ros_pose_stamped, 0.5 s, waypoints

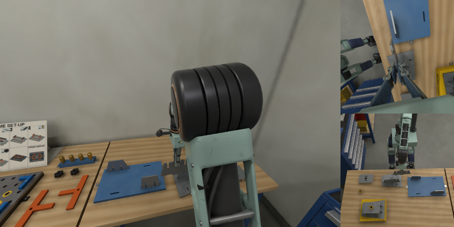R 458 -37 1032, -2 0 -100, 100 -1 -2, 5. Base. Camera 9 112 1510, 88 -23 -41, -25 -97 0
pose: {position: {x: 0.4576, y: -0.0369, z: 1.0320}, orientation: {x: -0.710, y: -0.704, z: 0.008, w: 0.007}}
gripper: {position: 0.0053}
base: {forward: 0.0000, left: 0.0000, turn_left: 0.000}

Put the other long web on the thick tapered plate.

pose: {position: {x: 0.4474, y: -0.1326, z: 0.9604}, orientation: {x: -0.708, y: -0.706, z: 0.014, w: 0.008}}
gripper: {position: 0.0000}
base: {forward: 0.0000, left: 0.0002, turn_left: 0.000}
